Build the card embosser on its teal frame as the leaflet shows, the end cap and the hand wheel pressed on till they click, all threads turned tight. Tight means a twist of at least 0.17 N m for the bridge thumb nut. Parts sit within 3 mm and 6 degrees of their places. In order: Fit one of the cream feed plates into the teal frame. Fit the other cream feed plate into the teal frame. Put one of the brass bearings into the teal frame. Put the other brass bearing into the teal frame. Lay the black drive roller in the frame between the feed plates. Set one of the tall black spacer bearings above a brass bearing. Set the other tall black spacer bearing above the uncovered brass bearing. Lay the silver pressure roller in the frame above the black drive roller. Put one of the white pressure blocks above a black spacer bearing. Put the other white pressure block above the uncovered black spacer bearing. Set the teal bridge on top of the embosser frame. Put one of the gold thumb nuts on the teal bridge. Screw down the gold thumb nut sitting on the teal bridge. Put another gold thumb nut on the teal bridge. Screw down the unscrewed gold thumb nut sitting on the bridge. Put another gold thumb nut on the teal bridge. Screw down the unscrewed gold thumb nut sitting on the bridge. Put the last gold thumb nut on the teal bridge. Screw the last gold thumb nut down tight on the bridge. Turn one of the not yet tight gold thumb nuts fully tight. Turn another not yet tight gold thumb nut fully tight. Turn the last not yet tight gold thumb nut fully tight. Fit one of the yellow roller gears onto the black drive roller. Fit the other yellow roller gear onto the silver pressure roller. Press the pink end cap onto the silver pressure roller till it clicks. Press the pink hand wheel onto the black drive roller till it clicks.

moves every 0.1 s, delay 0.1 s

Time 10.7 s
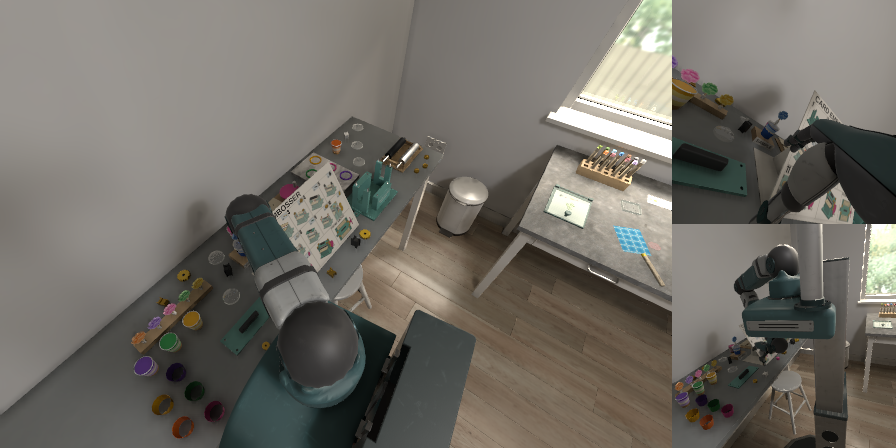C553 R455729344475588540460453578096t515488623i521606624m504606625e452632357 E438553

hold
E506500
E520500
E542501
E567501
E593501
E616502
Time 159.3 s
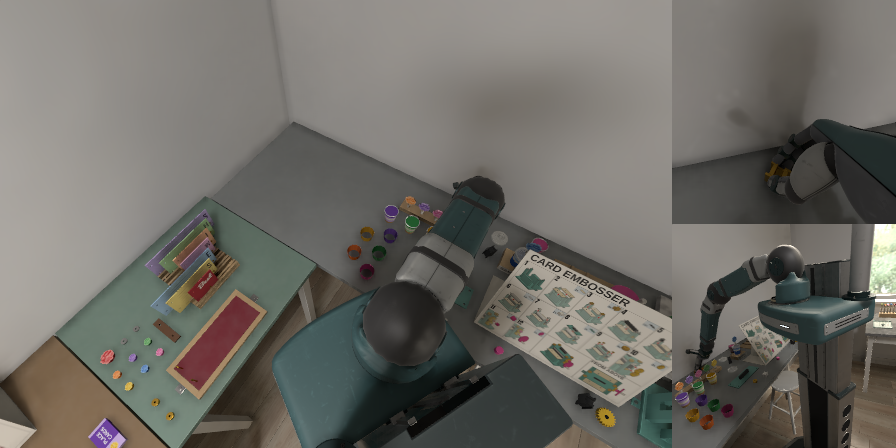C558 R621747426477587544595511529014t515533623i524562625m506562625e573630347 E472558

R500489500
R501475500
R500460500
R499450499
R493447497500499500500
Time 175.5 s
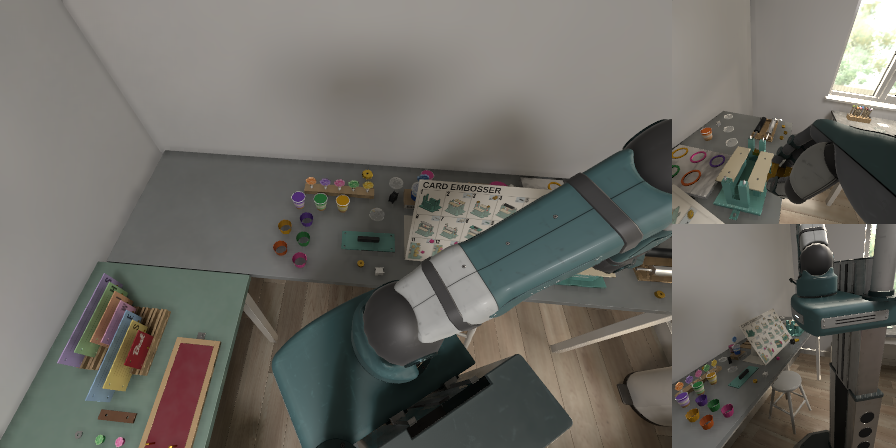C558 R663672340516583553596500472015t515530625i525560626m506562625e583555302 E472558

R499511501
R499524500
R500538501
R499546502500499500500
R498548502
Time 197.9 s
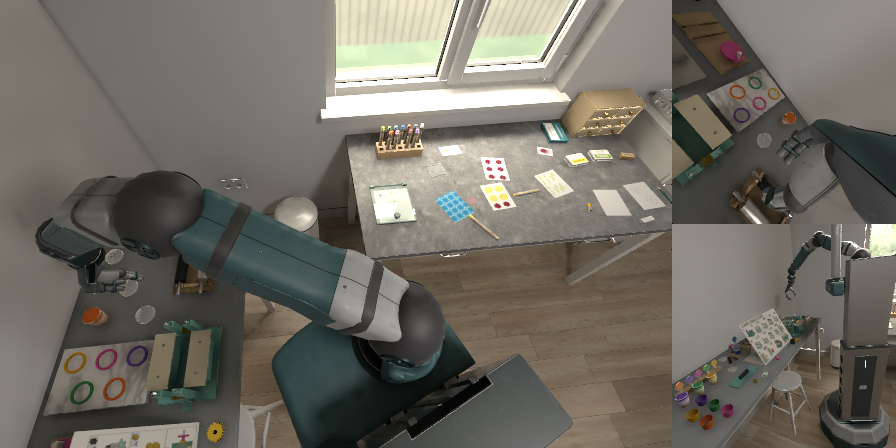C558 R373679323538591519410541485044t515517624i523577625m507576625e451573301 E472558

B545498478
B540499480
B535499485
R501499498 B530499487
B524499490
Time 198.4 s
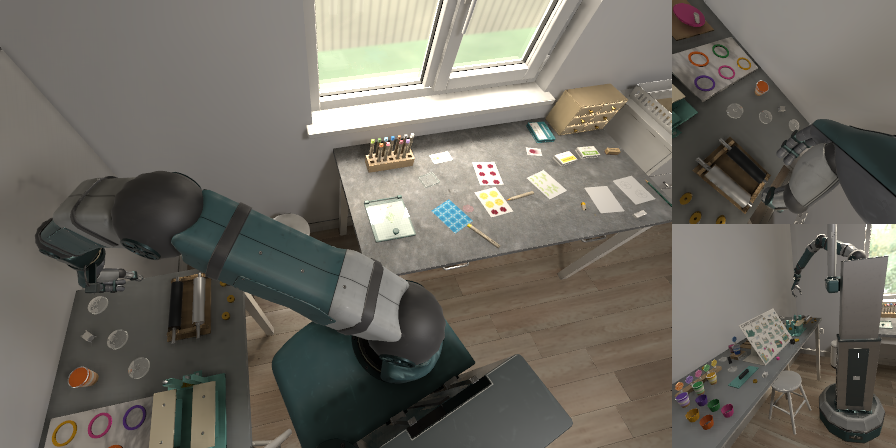C558 R373679322538591519410541485044t515517624i523577625m507576625e450573302 E472558

B518500494
B512500496
B507500497
hold
hold
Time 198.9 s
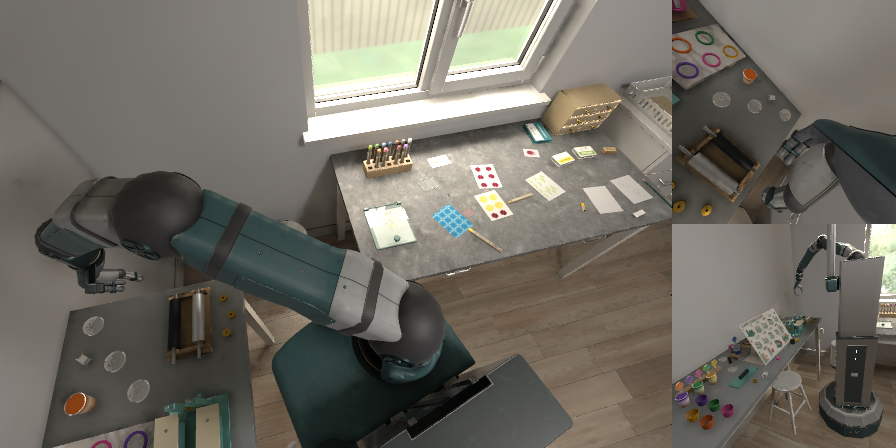C558 R373679322538591519410541485044t515517624i523577625m507576625e451573300 E472558

hold
hold
hold
hold
hold
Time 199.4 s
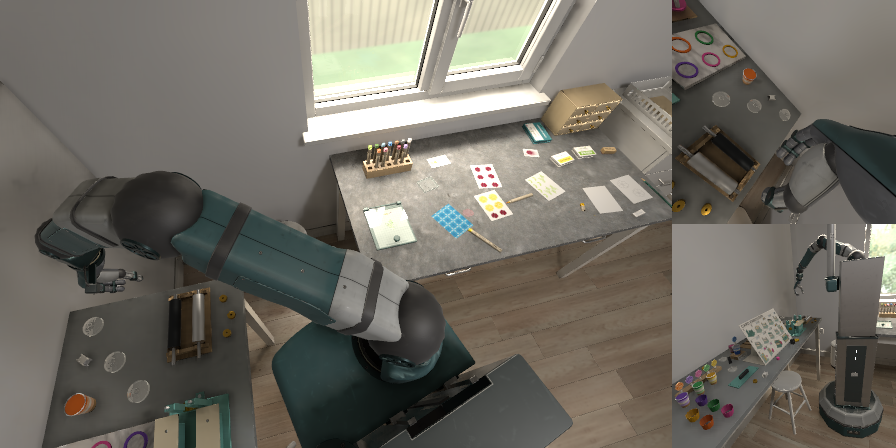C558 R373679322538591519410541485044t515517624i523577625m507576625e451573300 E472558

hold
R502511496500499500500
R503524491
R505537486500498500500
R506545484500497500500
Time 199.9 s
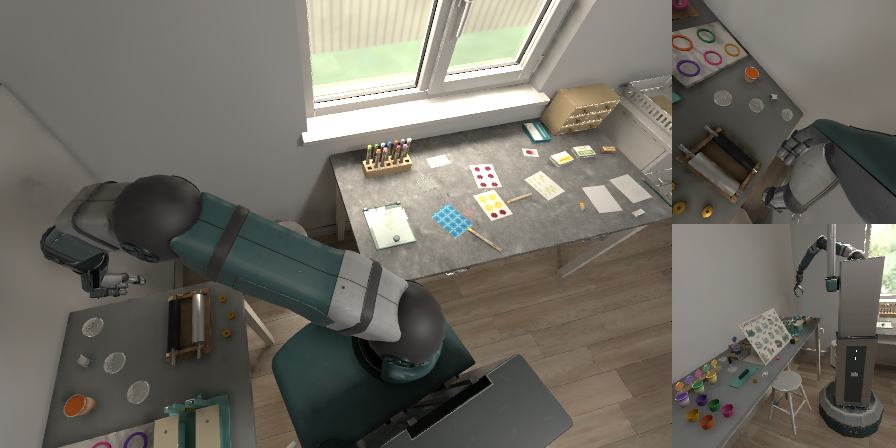C558 R373686320538591520410541484044t515517624i523577625m507576625e449576299 E472558

R507548483500497500500
R506545484500498500500
R505534487500498500500
R504521492
R502510496
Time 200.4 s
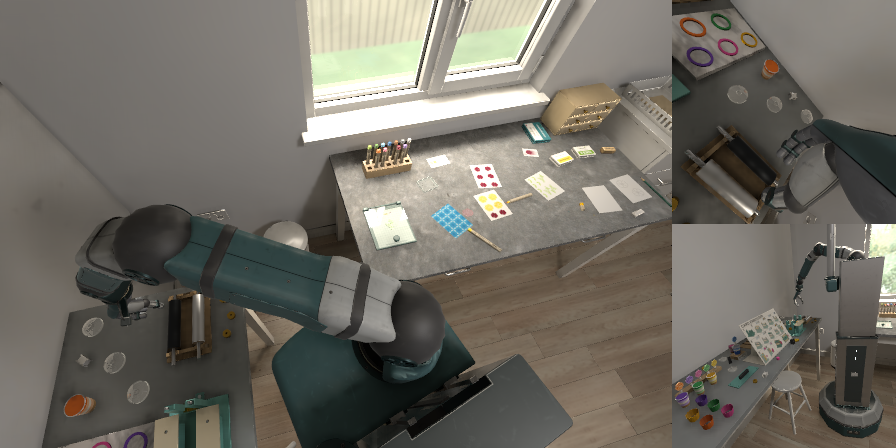C558 R376706313537590521411541481044t515517624i523577625m507576625e444586298 E472558

hold
hold
hold
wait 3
R498510500
R496521499
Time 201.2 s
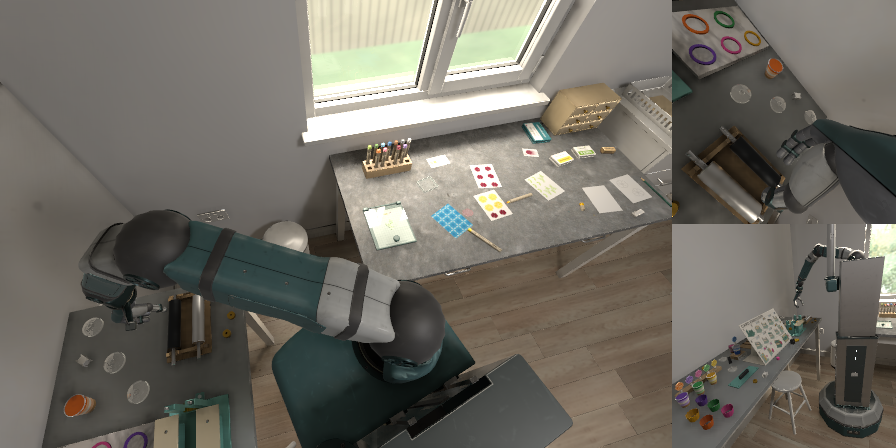C558 R377709312537590521411541480044t515517624i523577625m507576625e444587297 E472558

R494534499500499500500
R492542499
R492545499
R492541499500499501500
R494530500
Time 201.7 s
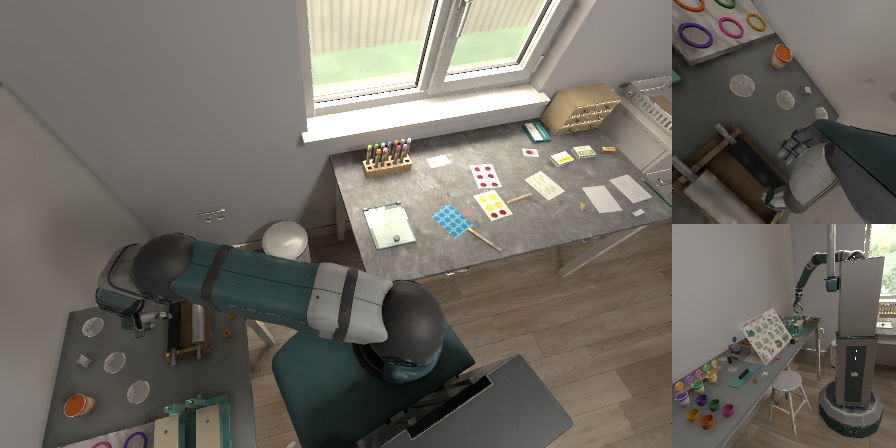C558 R373727311537590521411542479044t515517624i523577625m507576625e440605297 E472558

R497519500
R499508500
R500502500
hold
R500500500
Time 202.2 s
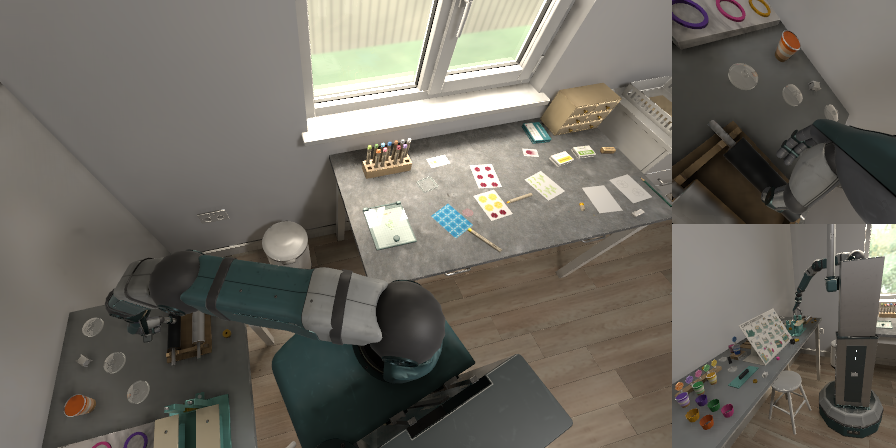C558 R371736311536591522411541479044t515517624i523577625m507576625e440615297 E472558

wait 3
R503505501
R505511501
R507515502
R507514502500500500500
R506512501
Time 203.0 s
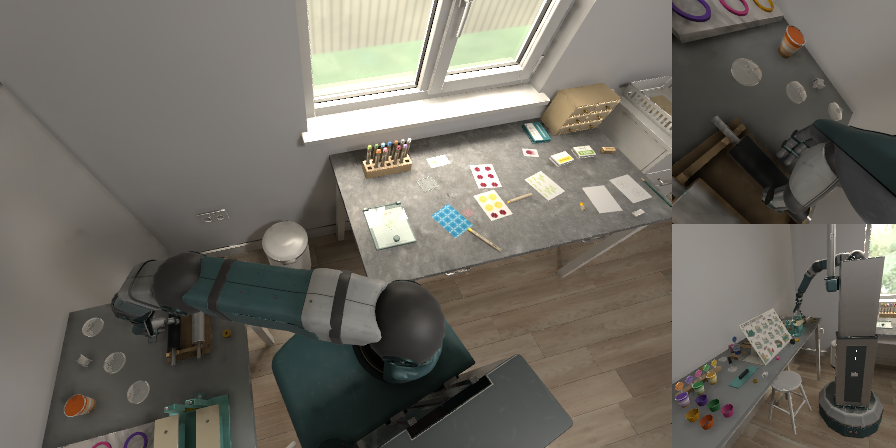C558 R373740312536590522411541479044t515517624i523577625m507576625e440618297 E472558

R504509501
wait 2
R501501500
hold
Rt500505500i501496500m500495500
hold
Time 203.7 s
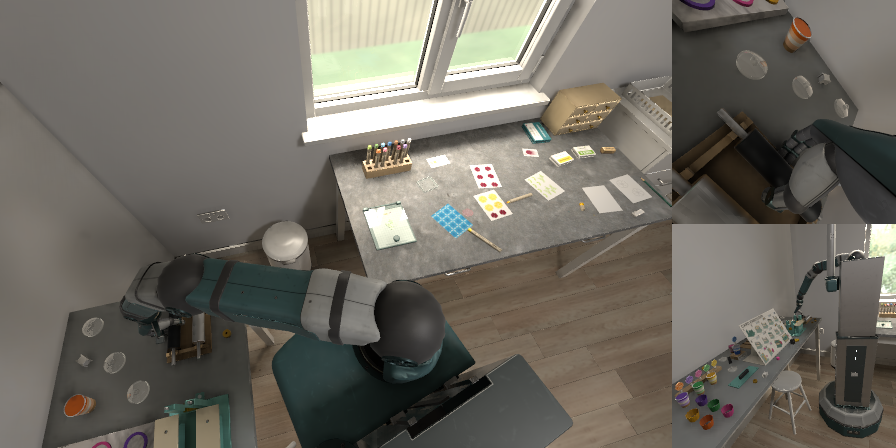C558 R375744312536591522411541479043t515517624i523576625m507576625e440620298 E472558

Rt500505500i500496500m500495500
Rt500504500i500496500m500499500
Rt500504500i500496500
Rt500499500i500501500m500499499
Rt501510498i499495499m500493498
Rt502522494i498489497m499488496
Rt503530490i498485496m499484495
hold
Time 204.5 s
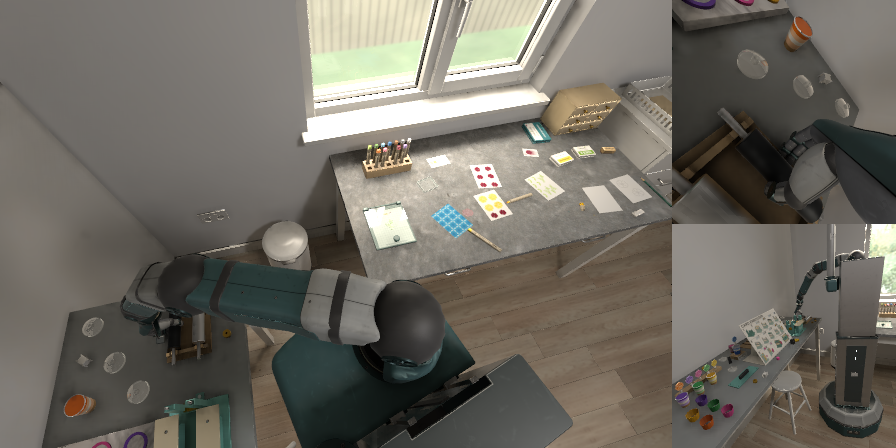C558 R375744312536590522411541479030t515525624i524570625m506570625e441620298 E472558

Rt503529490i499485496m499484494
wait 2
R500485500
R500469500
R500453500500501500500
R501444499499504499500
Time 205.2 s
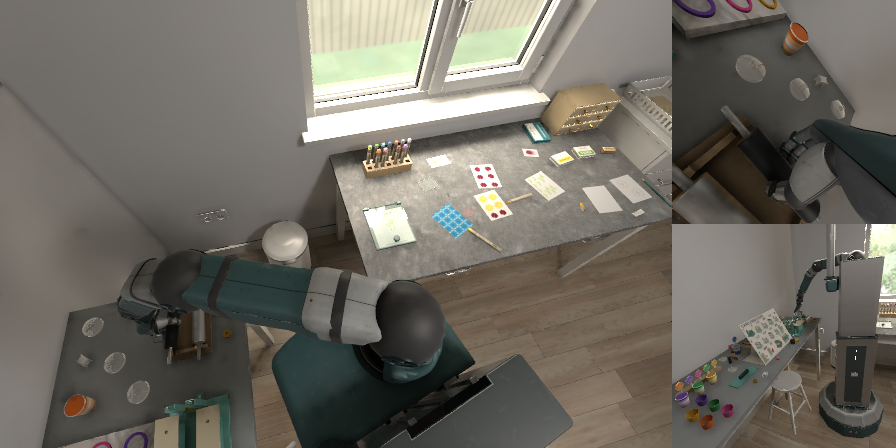C558 R375736312536590522411541479029t515525624i524570625m506570625e441609298 E472558

R502442498496513497500
R505448497494522495500
R508463495492531493500
R510478494492537491500
R511488494493540490500
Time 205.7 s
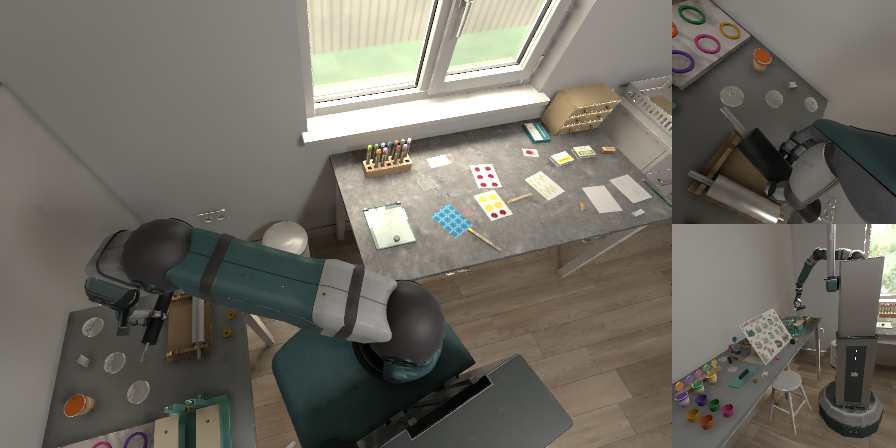C558 R377713310545589503411545502029t515525624i524570625m506570625e443593298 E472558

R511491494494541491500
R513492493496541490500
R514492493497541490500
R514492493499541489500
R514492493500540489500
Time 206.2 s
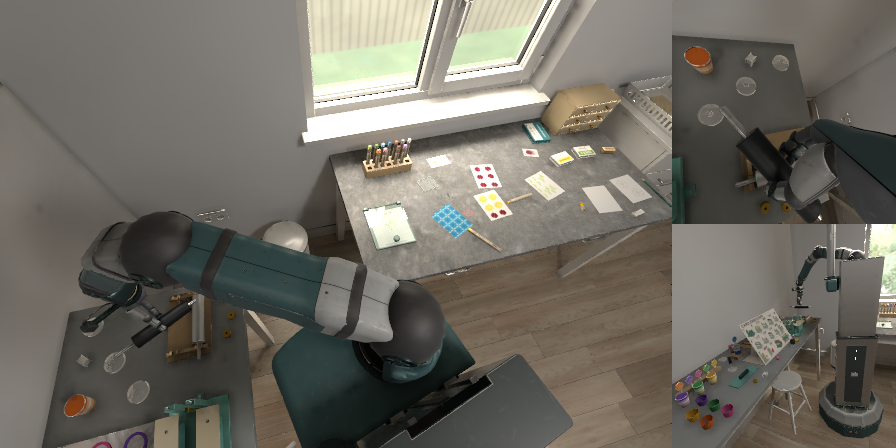C558 R384708304545579458443562554029t515526624i524570625m506570625e443590299 E472558

R515491492502540488500
R516491491504540488500
R516491490506540487500
R516490489507539487500
R516490489509538487500
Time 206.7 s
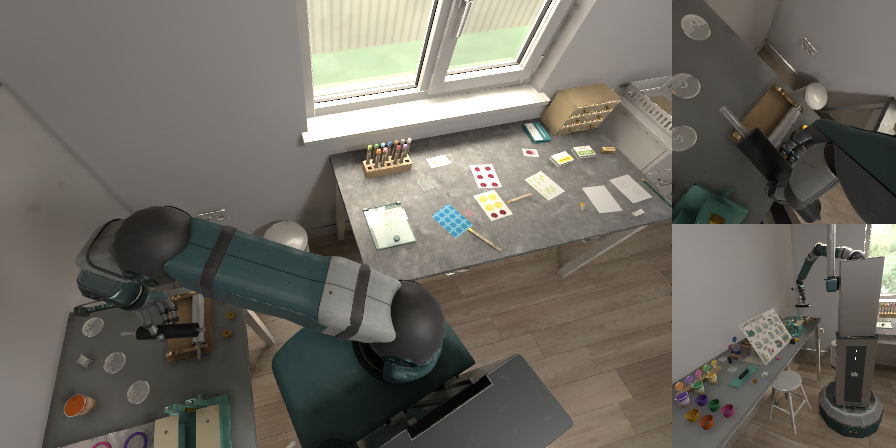C558 R391704299521574436508563577029t515526624i524570625m506570625e445585297 E472558

R516489489511538486500
R516489488513538486500
R515489488515537486500
R515489488517535485500
R515489488519534485500
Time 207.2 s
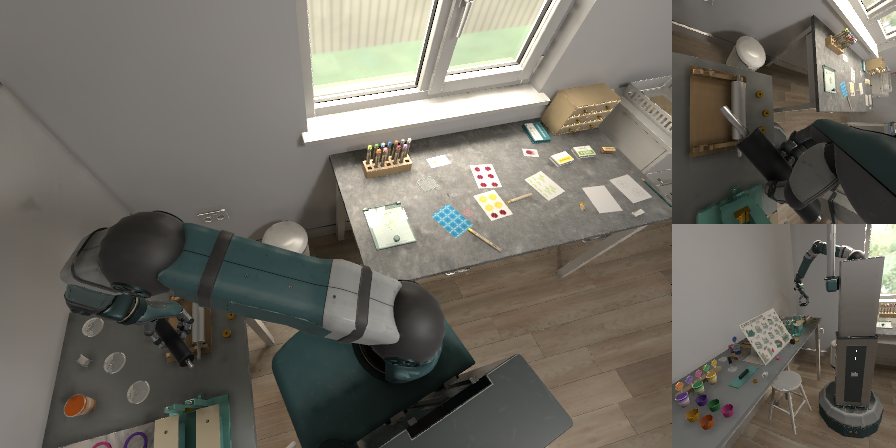C558 R398700293498585448571538559029t516526624i524570625m506570625e445581292 E472558

R515489488521533486500
R514490489521530487500t501529490m500484495
R511492492517522490500
R507494495512514493500
R503496498506507497500
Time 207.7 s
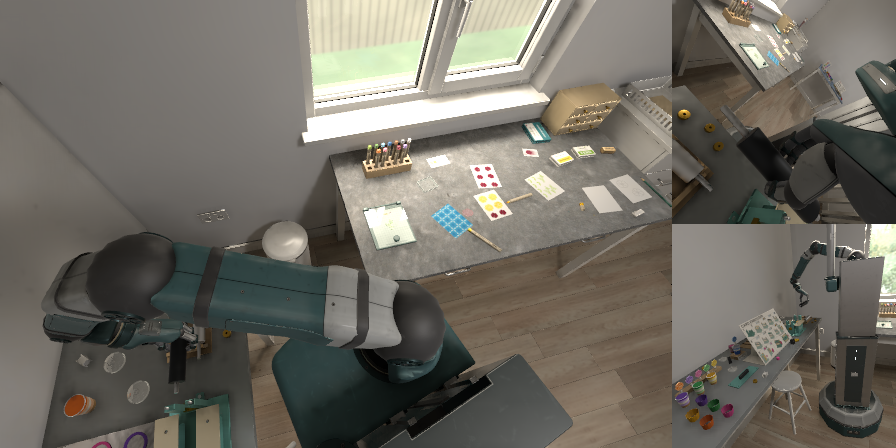C558 R406695288500599484599502516029t515525624i524570625m507570626e444583285 E472558

R501498500502502499500
hold
hold
B499500500
B492500500
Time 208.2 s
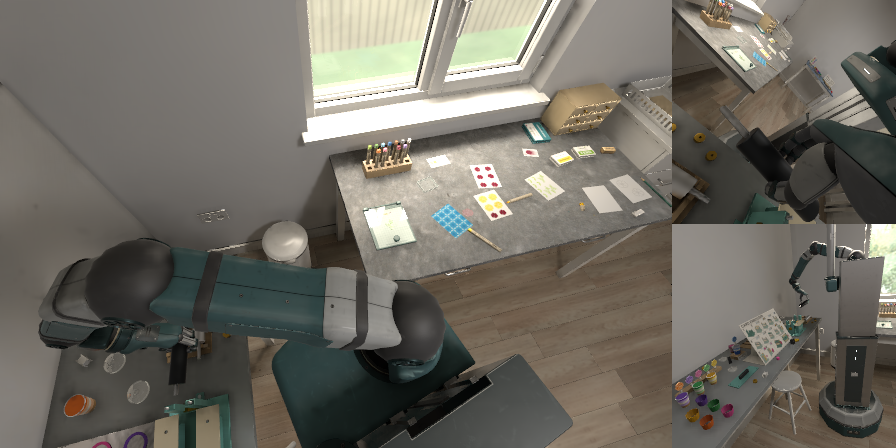C558 R406695288502599487599500512029t515525624i524570625m507570626e444583284 E472558

B480500500
B465500500
B452500500
B443500500
B439500500
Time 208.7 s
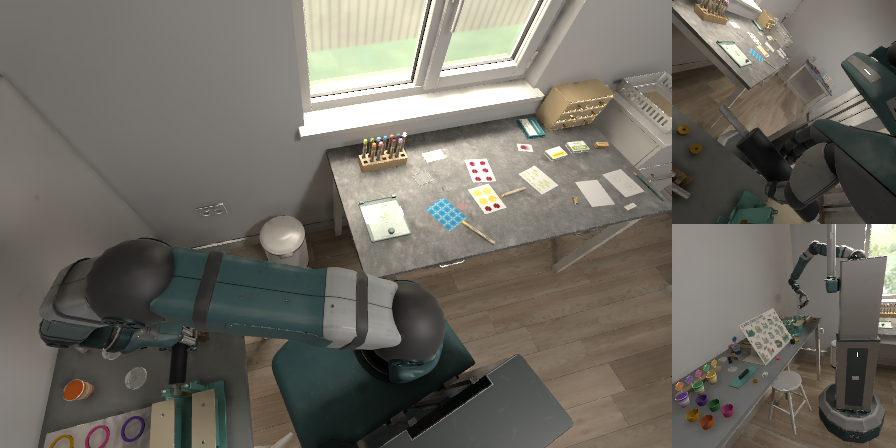C558 R406695288502599487599500512029t515525624i524570625m507570626e444583284 E472558

B439500500
R500499501 B443500500
B451500500
B462500500
B475500500
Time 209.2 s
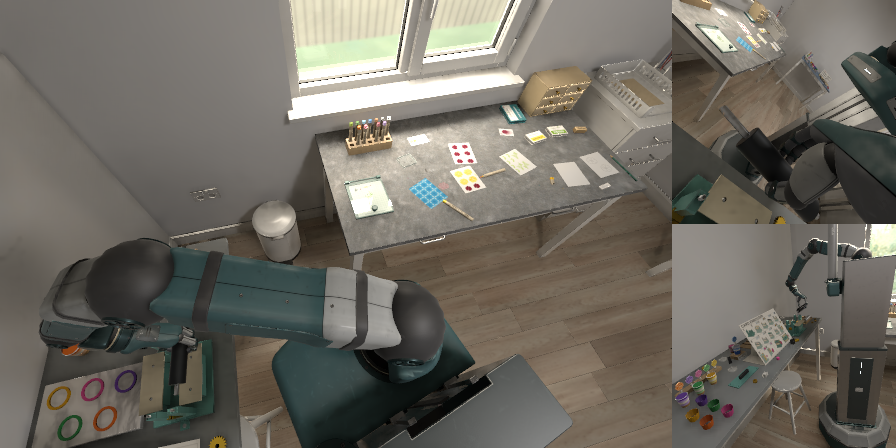C558 R406695288502599488599500512029t515525624i524570625m507570626e444583284 E472558

B489500501
B501500510
B508500527
R500498501t503529490i497485496m499484494 B513501546
R500498498 B515501559
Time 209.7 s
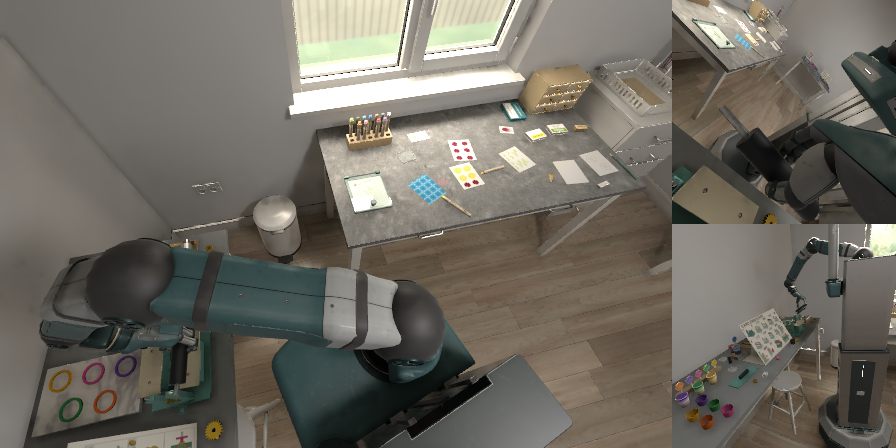C558 R406695288502599487599500512029t515525624i524570625m507570626e443583284 E472558

R500498497 B516501563
B515501559
B513501549
B509501533
R501498501 B504500514
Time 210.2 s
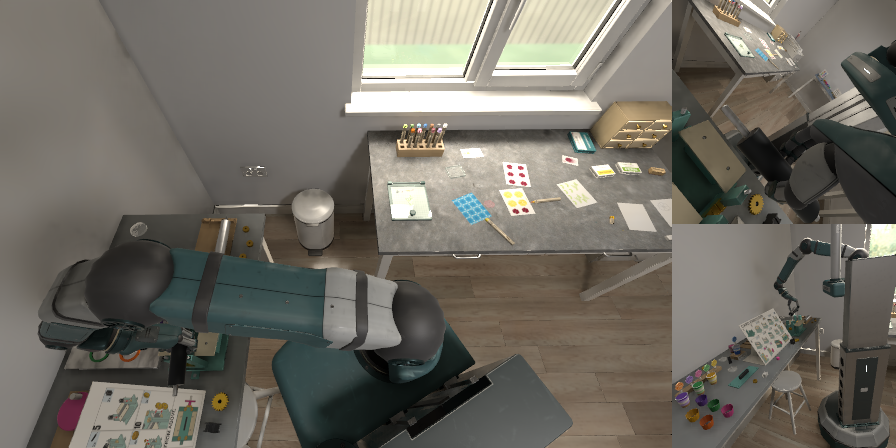C558 R406695287502599488599500512029t515525624i523570625m507570626e444584284 E472558

R502498502
hold
hold
hold
hold
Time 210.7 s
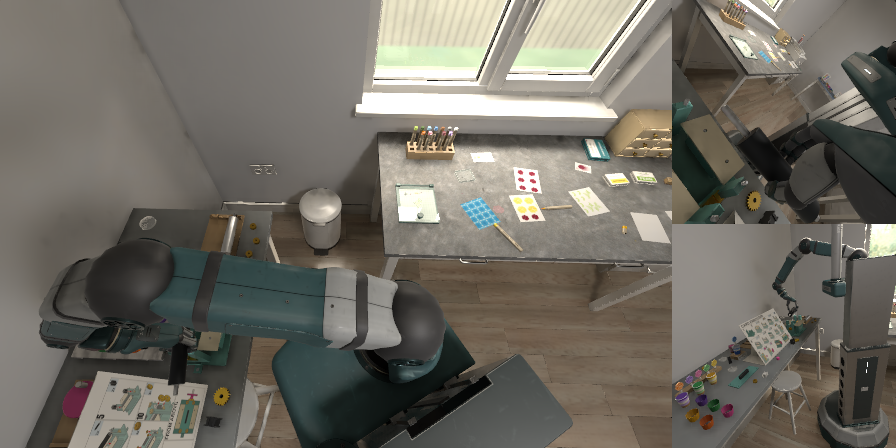C558 R406695288502599487599500512029t515525624i523570625m507570626e443583284 E472558

hold
hold
hold
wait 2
R496504512499502500500
R490511525498504499500
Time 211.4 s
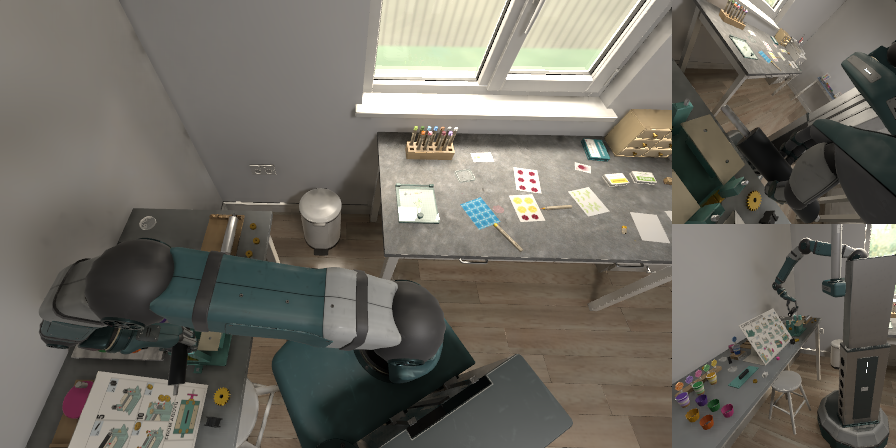C558 R406695288502599487599500512029t515525624i523570625m507570626e444583284 E472558

R487517538497506498500
R486521544497507498500
R489525539498506499500
R492528531498505500500
R495530520499503500500
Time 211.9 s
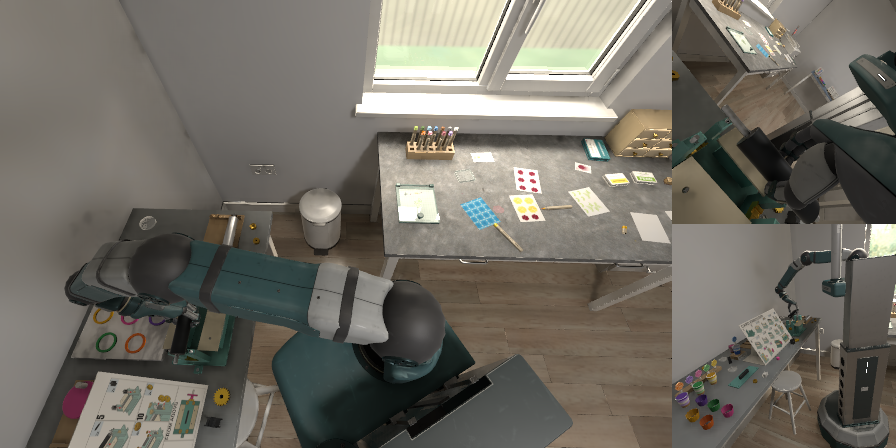C558 R400709309503598482600497501029t515525624i523570625m507570626e441606298 E472558

R497530512499502500500
R499527505
R500522501
R500512499
hold
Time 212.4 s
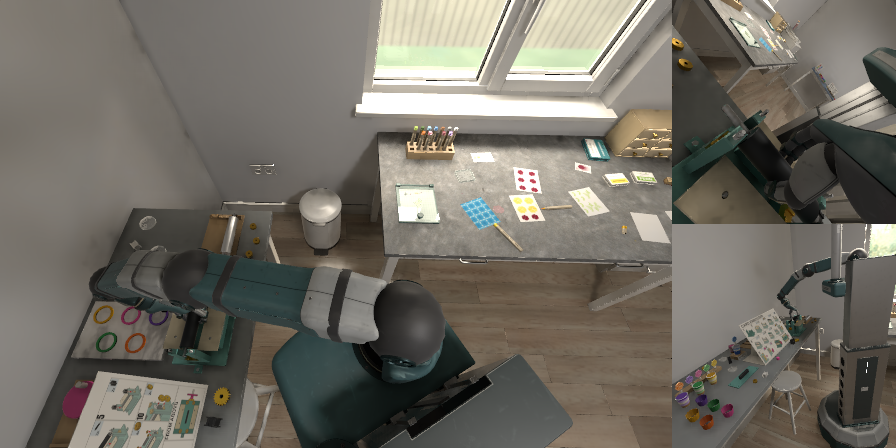C558 R399721312503598481600496499029t515525624i523570625m507570626e441621301 E472558

hold
hold
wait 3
R500499500
R500501500
R500504500500500501500
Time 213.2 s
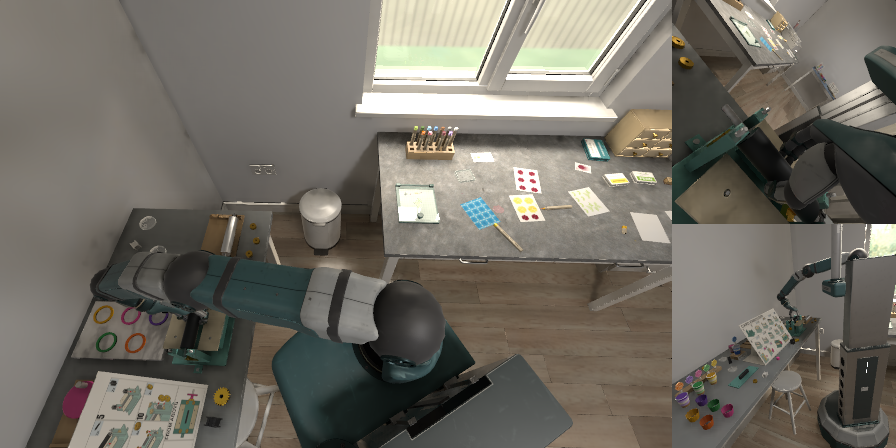C558 R399722312503598482600497499029t515525624i523570625m507570626e441623300 E472558

R501505500t501529490i499485496m499484493
R501504500
R500503500
R500502500
hold
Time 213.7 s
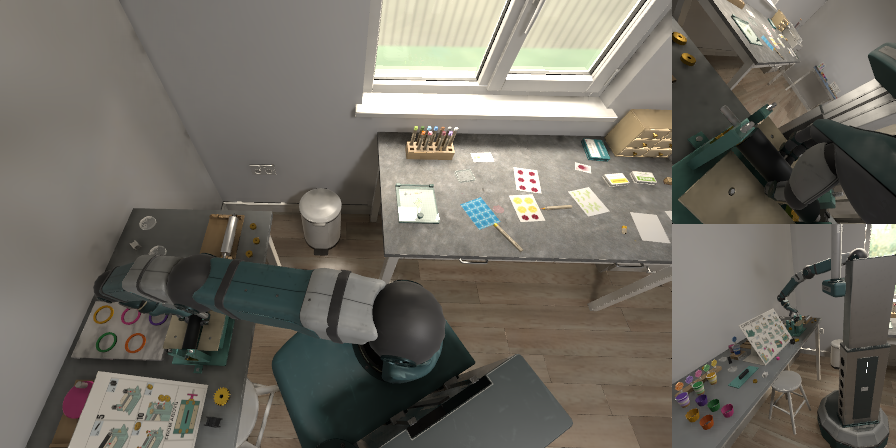C558 R399725312502598482600498499029t515525624i524569625m506570625e442625300 E472558

hold
hold
R500500500t501522493i499489497m499488495
Rt500508498i500496499m500496498
Rt500499500i500501500m500501500
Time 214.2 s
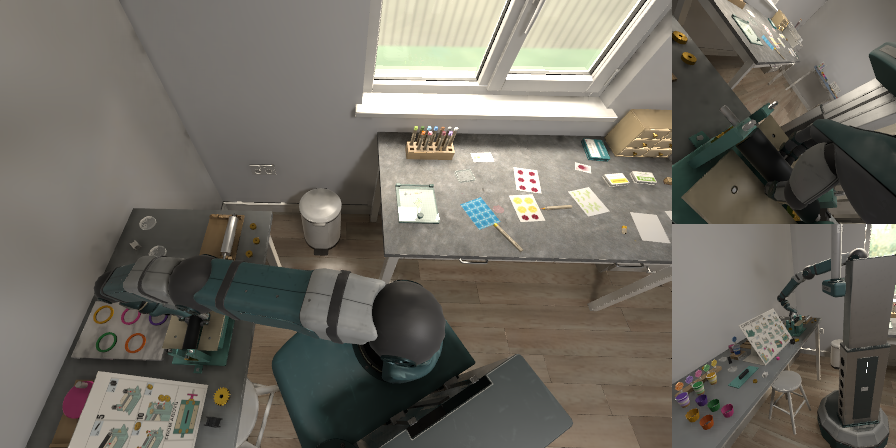C558 R399726312502598482600498500030t515525624i524569625m506570625e442626300 E472558

Rt500497500i500503500m500503500
Rt500496500i500505500m500505500
Rt500493500i500507500m500505500
Ri500507500
Ri499506500
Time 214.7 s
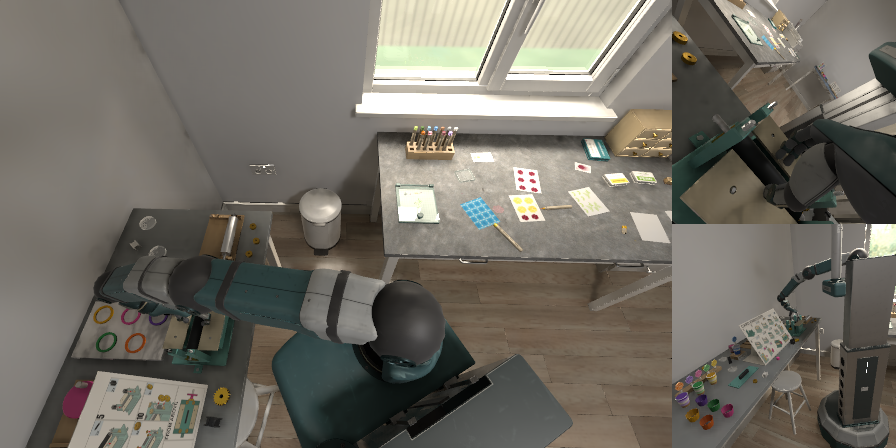C558 R398725312502598482600498500039t515520624i524575625m506575625e442626300 E472558

hold
hold
hold
Rt501499501
R501496500i501500501
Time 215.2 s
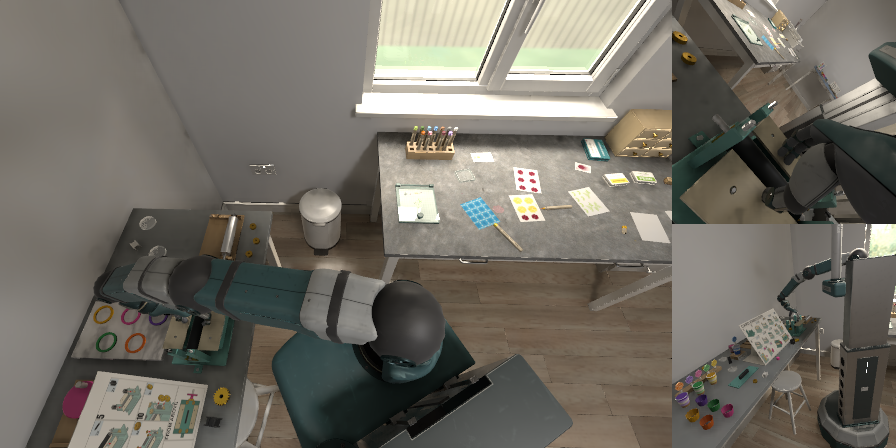C558 R398725312502598482600498500045t515517624i523580625m506576625e442626300 E472558

R501486500
R500474500t500501500i500496500
R500464500
R500464500
R500473500
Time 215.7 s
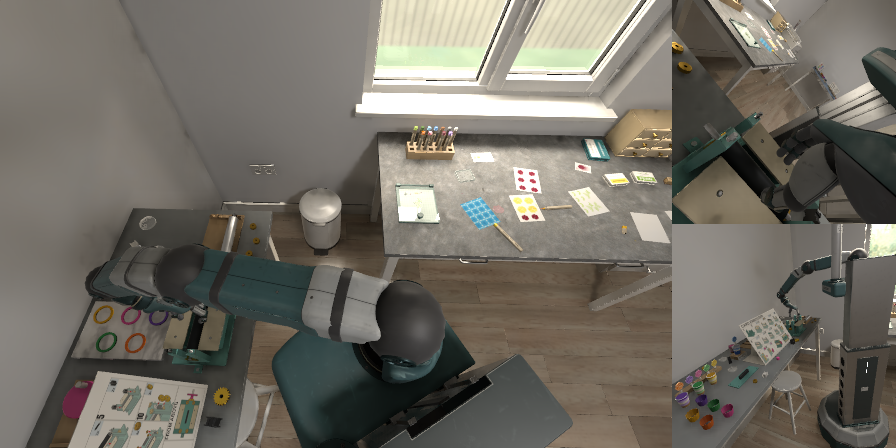C558 R399715312502598482600498500044t515517625i524577626m506576625e441614300 E472558

R500485500i500499500
R500494500
hold
hold
hold
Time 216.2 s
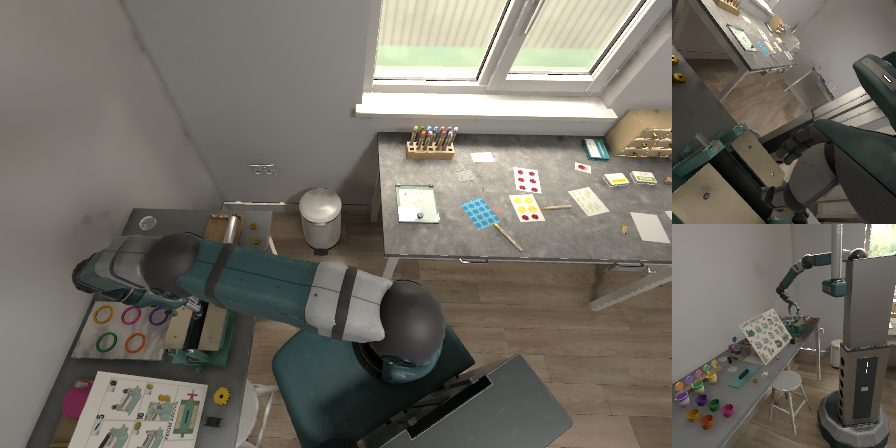C558 R398708312502598482600498500043t515517625i523576625m506576625e441607300 E472558

hold
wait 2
R509500493497493506500t500502500m500499500
R520501486493486514500t500509499i500496500m500495499
R530501479491479520500t500505500i500495500m500495500
R536501476491474523500t500509498i500495499m500495499
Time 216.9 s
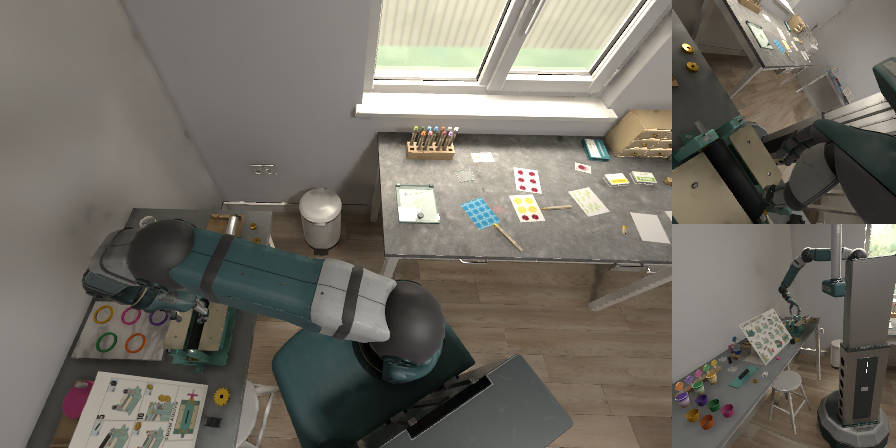C558 R403709308492597475599511513036t515522624i523574625m506573625e442596299 E472558

R539502475492470524500t500499500i500498500m500499500
R541503476494468525500t500498500
R541503477496467524500
R540502478499466524500
R531503480501466523500
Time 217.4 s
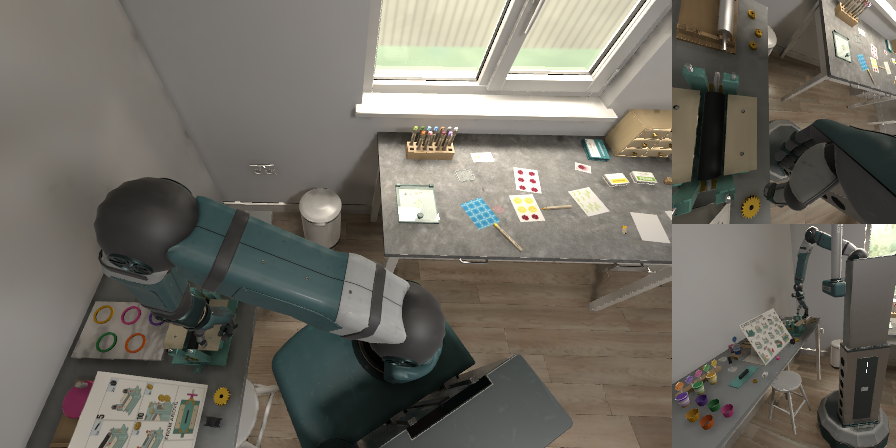C558 R422709294472584453562553557033t515523624i523571625m506571625e452568294 E472558

R522503482504466523500
R509503484506466522500
R498502485508466522500
R490502485511466522500
R485502484513467522500
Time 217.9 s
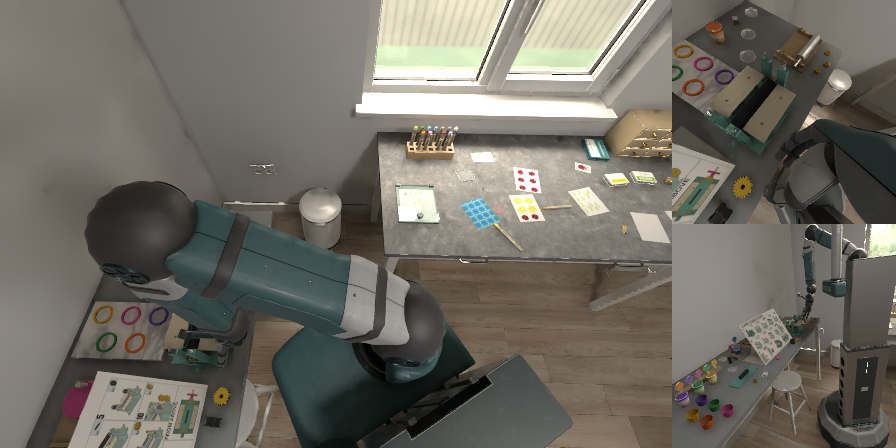C558 R429710285473577443492557582033t515523624i523571625m506571625e453565291 E472558

R483502483514468521500
R482502482516469521500
R483501481517470522500
R485501481518472521500
R488501484515479517500
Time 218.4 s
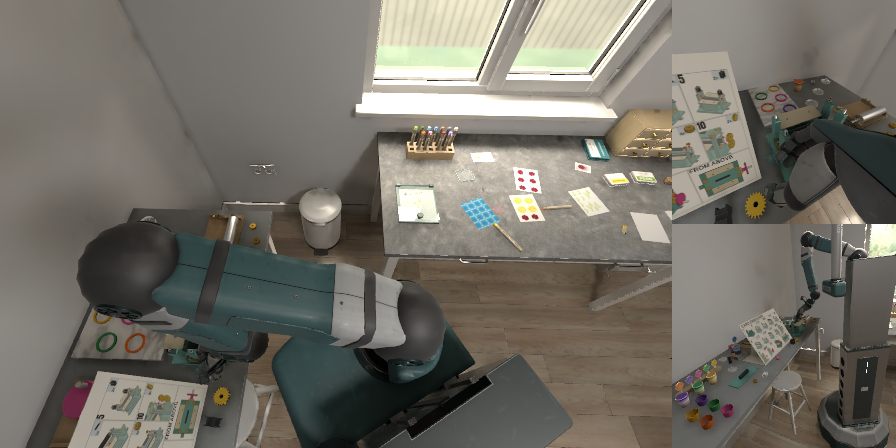C558 R421711276473583451431519570033t515523624i523571625m506571625e447575285 E472558

R492501489511486512500
R496501494505493507500
hold
hold
R500500499500500500500
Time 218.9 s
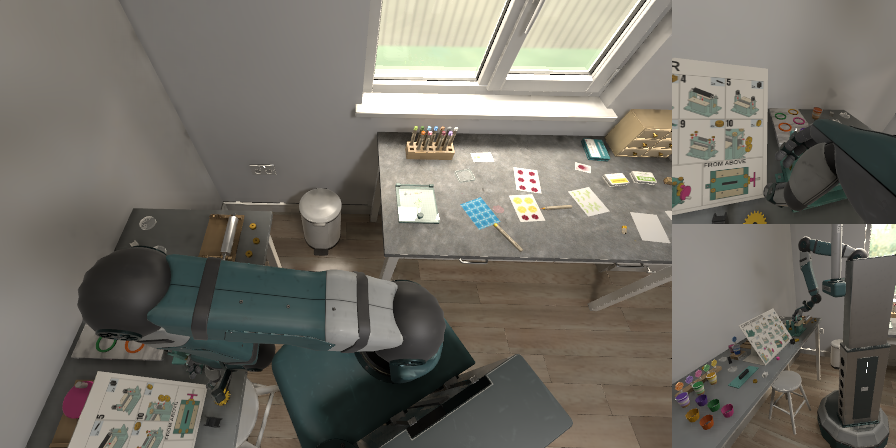C558 R418712273469585457418499557033t515523624i523571625m506571625e444582281 E472558

hold
R500500500 B498500494
B495500483
B491500470
B487501458
R500500501 B483501446
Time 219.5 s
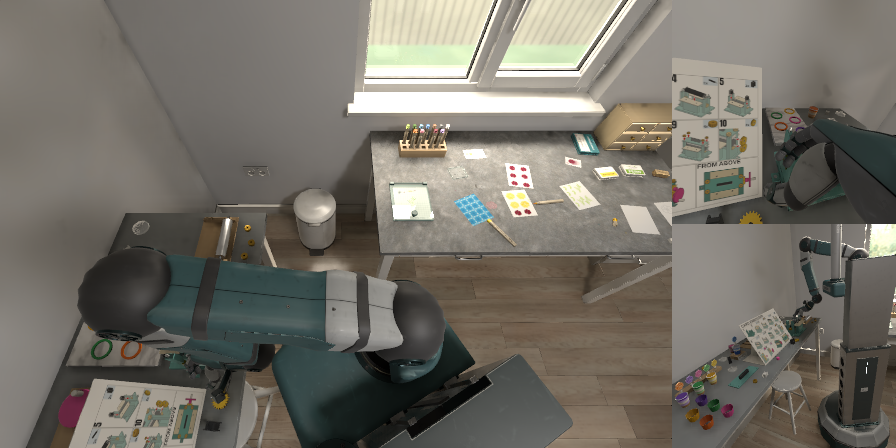C558 R418712272469585457418499557033t515523624i523571625m506571625e445582282 E472558

B480501437
B478501431
B477502425
R501499501 B476502421
B476502421
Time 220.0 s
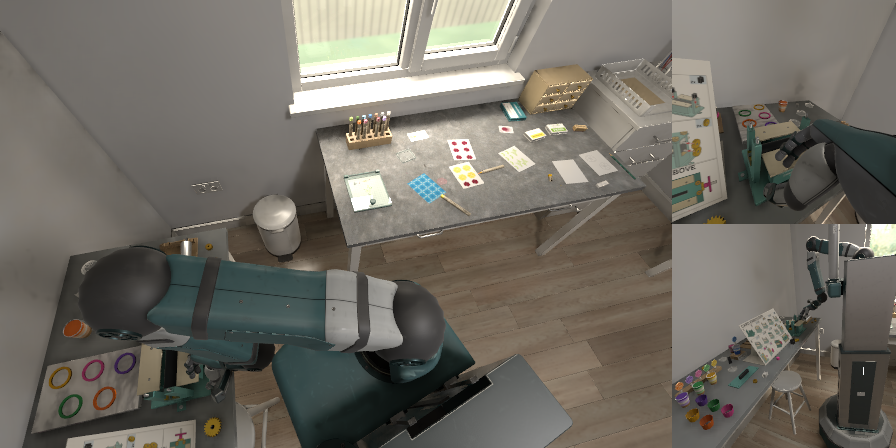C558 R417712273469585458418499557033t515523624i523571625m506571625e445582283 E472558

R500500500 B476502424
B477502427
B478502433
B481501441
B484501451
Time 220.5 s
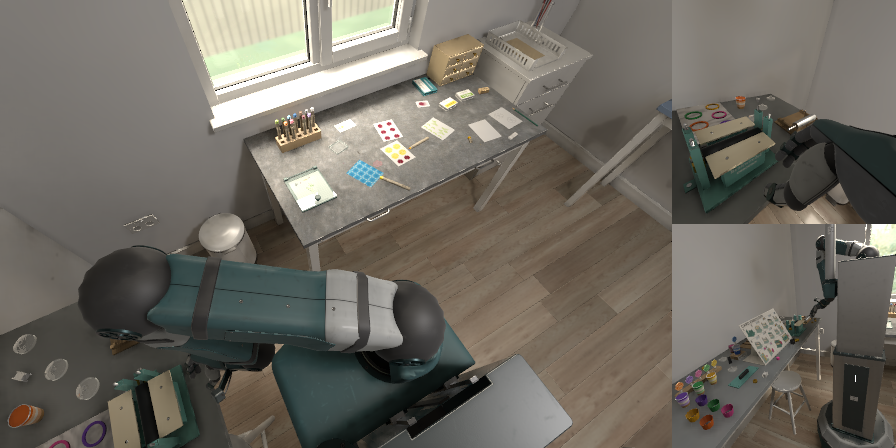C558 R417712273469585458418499557033t515523624i523571625m506571625e444582281 E472558

B488501461
R500500500 B492501473
B496501486
R500500499 B496501495
B490501497
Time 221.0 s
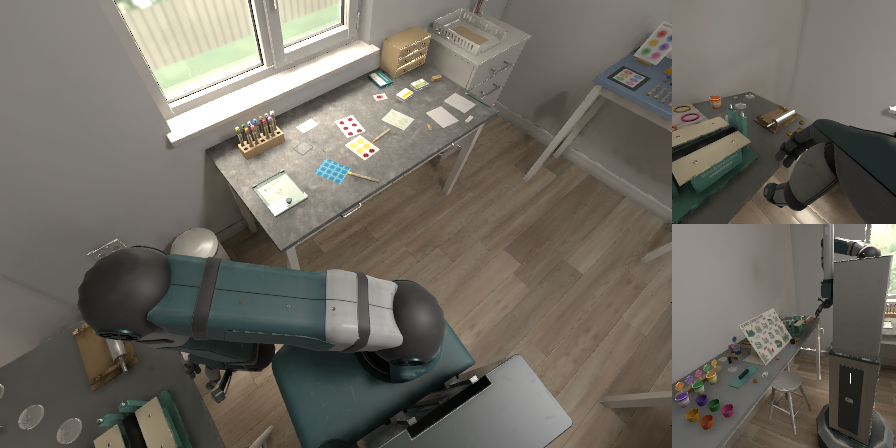C558 R418712273469585457418499557033t515523624i523571625m506571625e444582281 E472558

B480501494
R501499499 B469501492
B459501491
B451501489
B444501485
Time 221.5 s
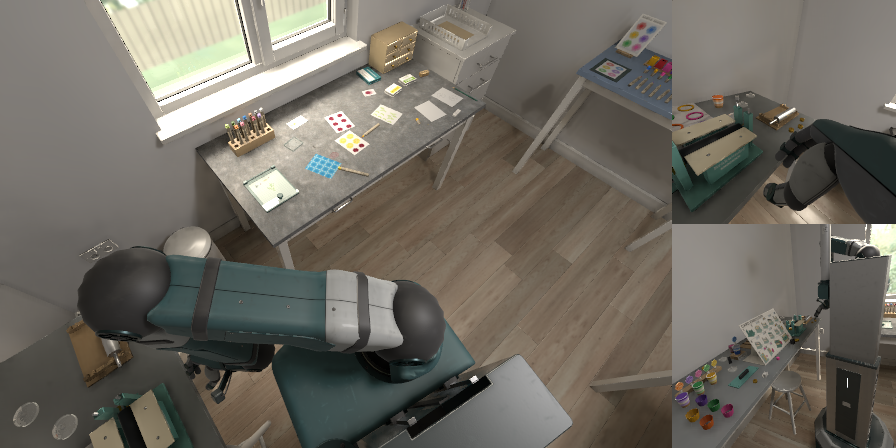C558 R418712272469585457418499557033t515523624i523571625m506571625e444582280 E472558

B438501483
B433501481
B430501479
B431501479
R500500501 B432501479
